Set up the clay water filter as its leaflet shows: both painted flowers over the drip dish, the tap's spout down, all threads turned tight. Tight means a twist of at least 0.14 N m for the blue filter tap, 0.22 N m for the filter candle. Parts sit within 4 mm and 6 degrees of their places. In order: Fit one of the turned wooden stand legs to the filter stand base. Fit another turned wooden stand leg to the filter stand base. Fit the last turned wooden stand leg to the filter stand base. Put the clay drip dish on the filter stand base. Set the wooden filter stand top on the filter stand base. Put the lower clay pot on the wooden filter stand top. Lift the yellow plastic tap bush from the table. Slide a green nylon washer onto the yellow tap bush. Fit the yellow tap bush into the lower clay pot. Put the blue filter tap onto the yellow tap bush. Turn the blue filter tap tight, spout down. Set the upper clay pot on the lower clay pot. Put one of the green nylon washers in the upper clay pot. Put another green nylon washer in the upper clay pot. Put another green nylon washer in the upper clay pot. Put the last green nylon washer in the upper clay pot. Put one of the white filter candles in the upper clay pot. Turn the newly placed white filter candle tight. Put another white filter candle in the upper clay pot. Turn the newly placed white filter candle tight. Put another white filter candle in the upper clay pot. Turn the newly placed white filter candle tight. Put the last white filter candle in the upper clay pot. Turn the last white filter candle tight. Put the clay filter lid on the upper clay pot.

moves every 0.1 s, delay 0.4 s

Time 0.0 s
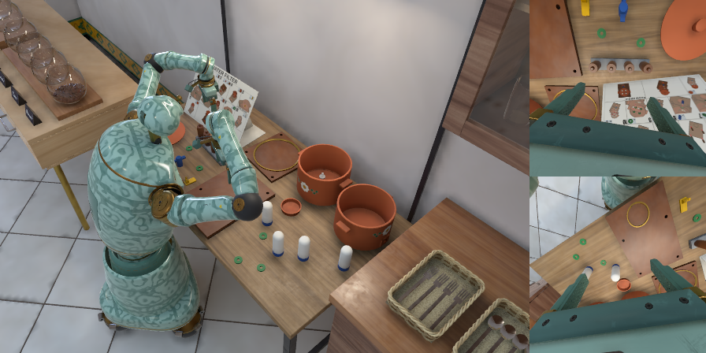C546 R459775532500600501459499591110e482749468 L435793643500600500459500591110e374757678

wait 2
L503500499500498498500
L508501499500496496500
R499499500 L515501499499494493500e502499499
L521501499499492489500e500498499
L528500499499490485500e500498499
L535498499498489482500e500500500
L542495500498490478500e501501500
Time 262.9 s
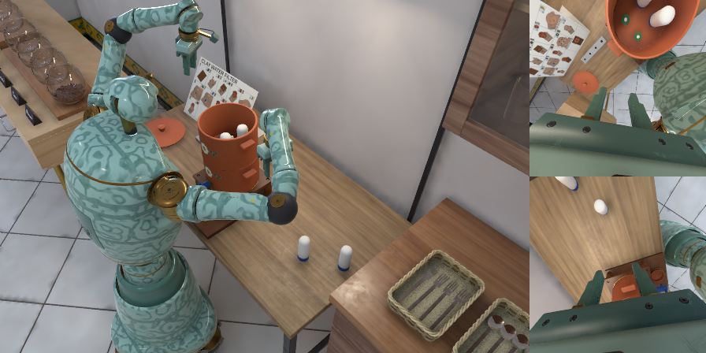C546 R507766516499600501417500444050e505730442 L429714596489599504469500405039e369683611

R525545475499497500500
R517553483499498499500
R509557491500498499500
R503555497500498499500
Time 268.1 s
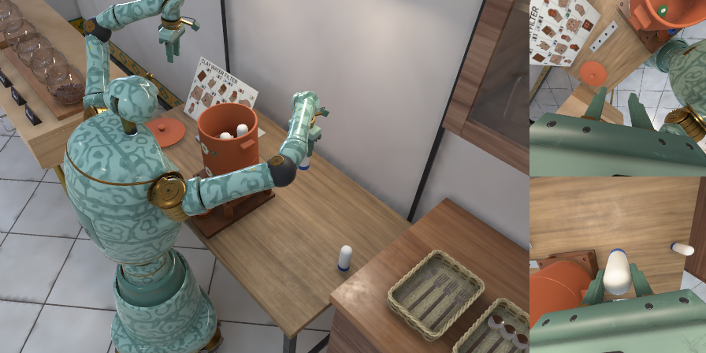C546 R527763553503600505583500444042e504716483 L411714617489599504469500405039e350685615

R463460530499456499500
R460462527499456499500
R456465526499455499500
R452468523499454499500
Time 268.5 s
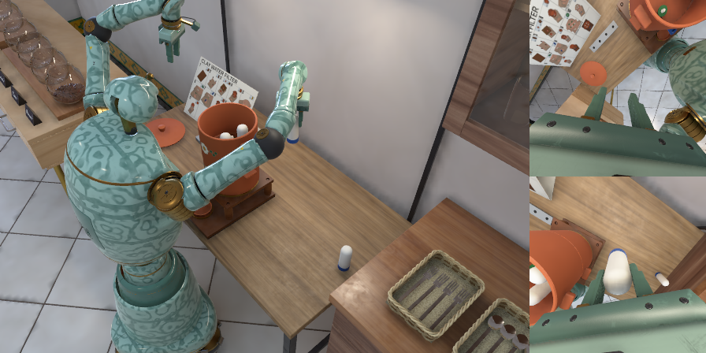C546 R515744568503600506600497503042e494705498 L411714617489599504469500405039e350685615

R449472520498453499500
R445476518498453499500
R442484516498452499500
R442494512498454500500
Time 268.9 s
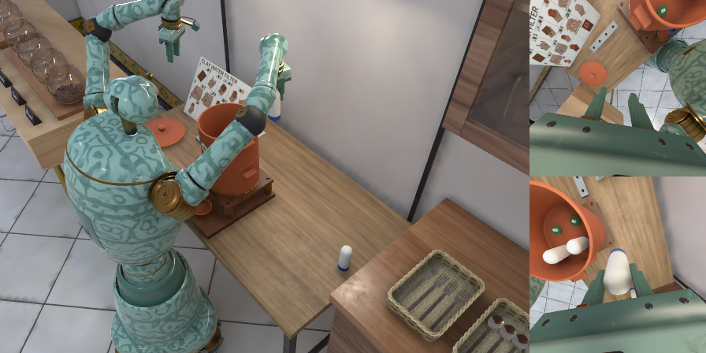C546 R497729579501600505577496563042e479696510 L411714617489599504469500405039e350685615

R452512507498463501500
R465528504498473501500
R481541502499485501500
R494546500500495501500
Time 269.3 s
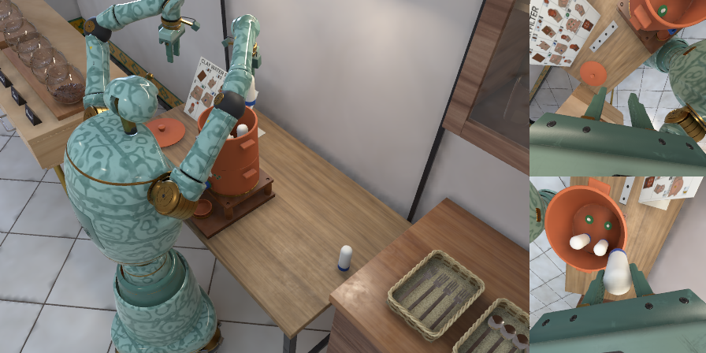C546 R473721586501600503518497598042e466692517 L411714617489599504469500405039e350685615

R500549499
R501547499
R500540499
R499532499
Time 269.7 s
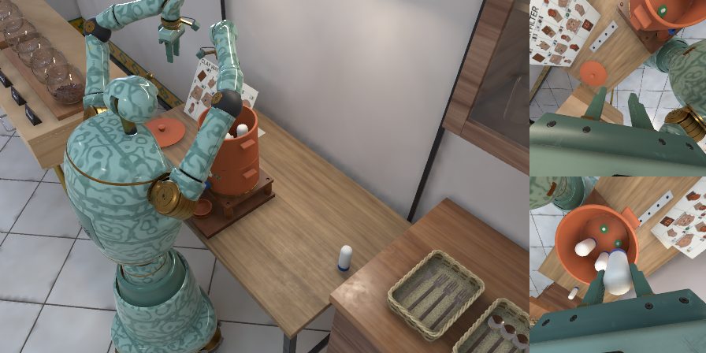C546 R461734588500600500485500599042e472697517 L411714617489599504469500405039e350685615

R500517499
R500505499
hold
hold
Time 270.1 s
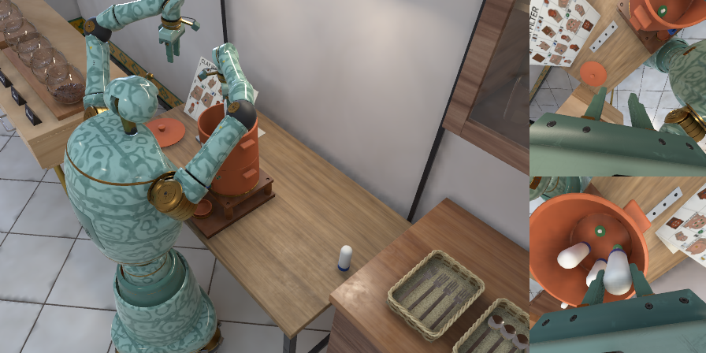C546 R461753588499600500485500599042e480705517 L411714617489599504469500405039e350685615

R499501500500490500500
R499503500500481500500
R499504499500477500500
R500504499500476500500
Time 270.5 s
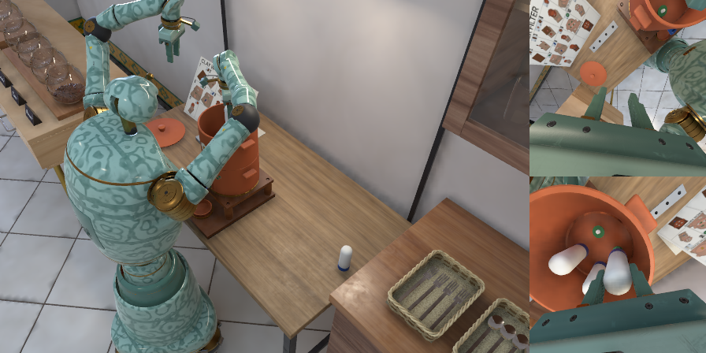C546 R461756588499600500485499599042e480706517 L411714617489599504469500405039e350685615

R500504499500475500500
R500504500500476500500
R499504500500476500500
R499505499500478500500e503507502
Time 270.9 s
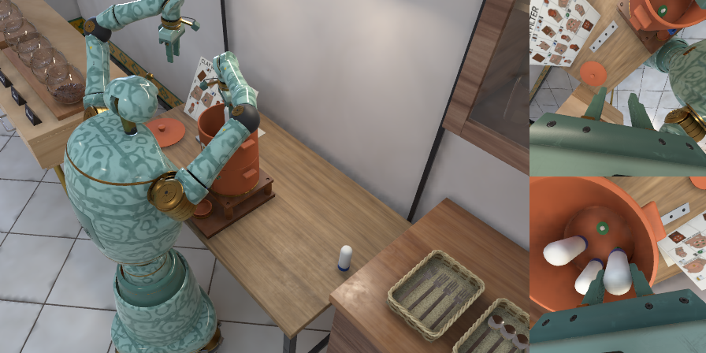C546 R461758588499600500456499590042e481707517 L411714617489599504469500405039e350685615

R499510499500484500500e504509502
R500515499500492500500
R500515500500497500500
R500512499
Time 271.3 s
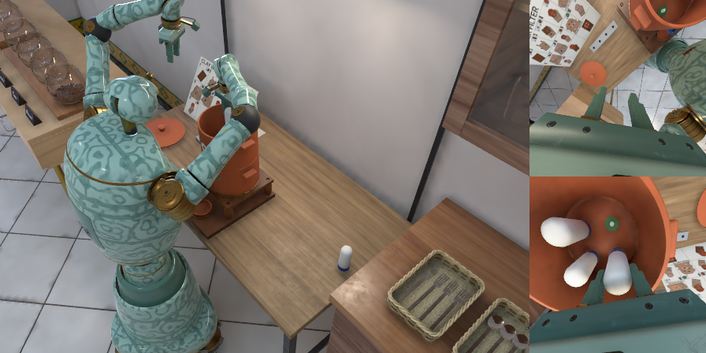C546 R461760588499600500427499569042e481708518 L411714617489599504469500405039e350685615

R499507499
hold
hold
R499502500500523500500
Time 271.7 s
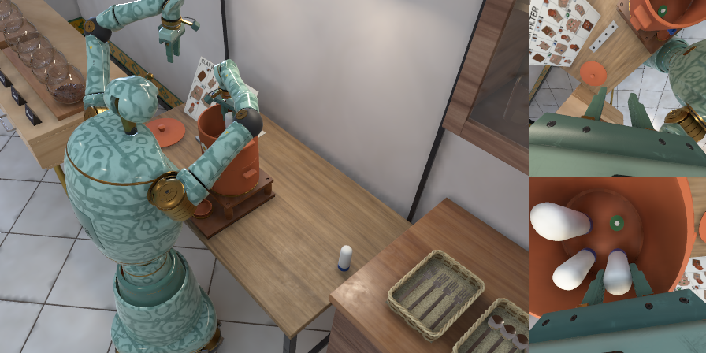C546 R461766588500600500422500563042e483712518 L411714617489599504469500405039e350685615

R499502500500547500500
R499502499500557500500
R499502499500557499500
R499502499500558499500
R499502499500558500500
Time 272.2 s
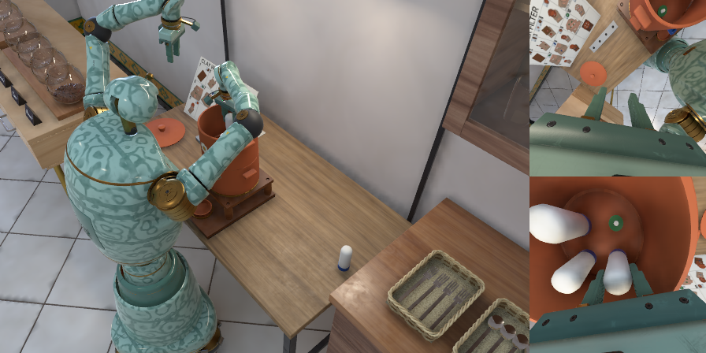C546 R461766588499600500438499579042e483712518 L411714617489599504469500405039e350685615

R499502499500558500500
R499502499500558500500
R499502500500558500500e502508502
R499502500500558500500
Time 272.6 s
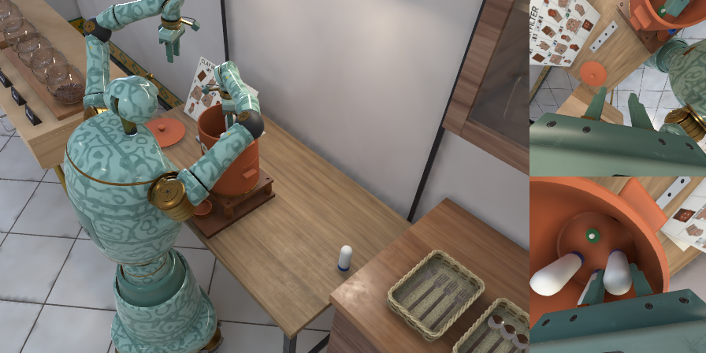C546 R461766588499600501517499599042e484714518 L411714617489599504469500405039e350685615

R499502499500558500500
R499502500500558500500
R499502500500558500500
R499502499500558500500e502510503
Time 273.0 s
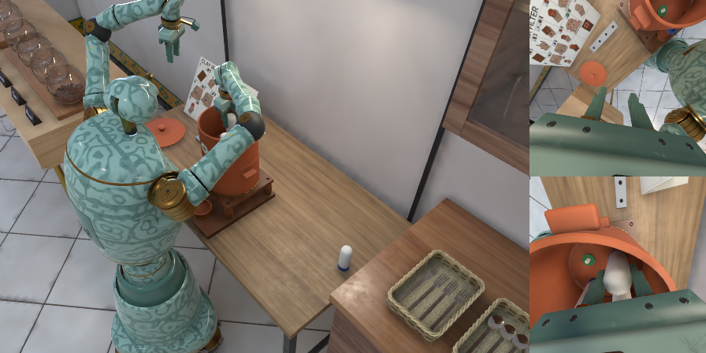C546 R461766588499600501584500554042e484716518 L411714617489599504469500405039e350685615

R499501500500557500500
R499501500500558500500
R498501500500559500500
R498501500500558500500
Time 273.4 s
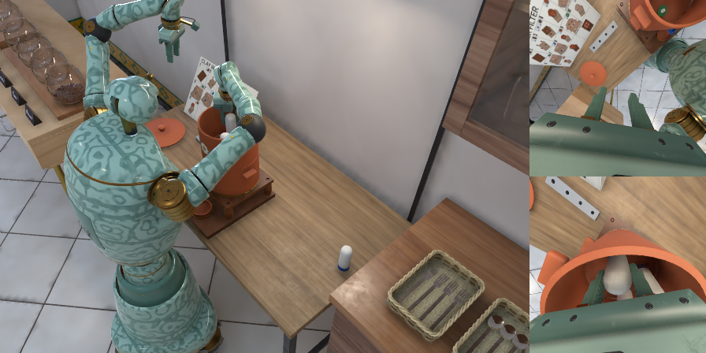C546 R461766588500600501596501473042e485718519 L411714617489599504469500405039e350685615

R499501500500558500500
R498501500500558500500e501513503
R498501500500558500500
R498501500500558500500
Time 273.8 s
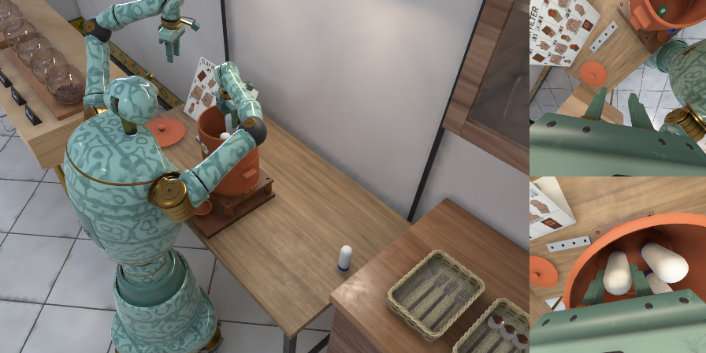C546 R461767588500600501544501410042e486721519 L411714617489599504469500405039e350685615

R498501500500559500500
R498501500501558500500
R498501500501558500500
R498501500501558500500
